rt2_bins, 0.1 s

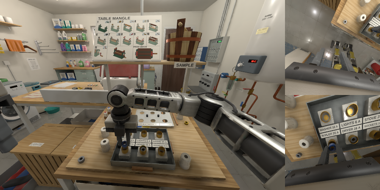R 422 4 91, 0 -1 -100, -24 -97 1, 22. L 305 242 266, 0 1 -100, 0 -100 -1, 50. Base. Head -11 23. Camera 131 -17 424, 90 -17 -40, -19 -98 0

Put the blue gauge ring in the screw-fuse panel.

0 128 128 128 128 128 128 255 128 128 128 128 128 128 140 128 128 128 128 128
